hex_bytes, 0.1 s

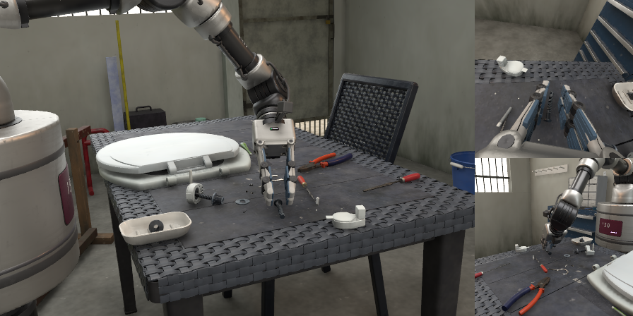R 65 310 864, 1 65 -76, -100 -2 -4, 26. Camera 356, -1 27 96, 100 5 0

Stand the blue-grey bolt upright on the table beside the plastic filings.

8148037F77797367BC968
